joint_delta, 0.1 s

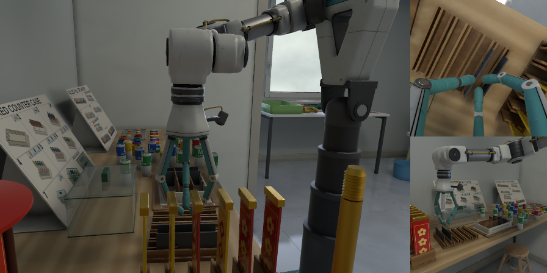R joints 72 -7 -95 75 73 -83 3, 515 218 90, 0 0 -100, 15 99 0, 13, tips 0 -13 199, 11 6 200, -11 7 199. Torso joints 427. Base. Camera 618 742 349, -25 -95 -21, -97 25 2

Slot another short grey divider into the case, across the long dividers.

R496498497496494507500501t500500500i500500500m500500500 B500500500
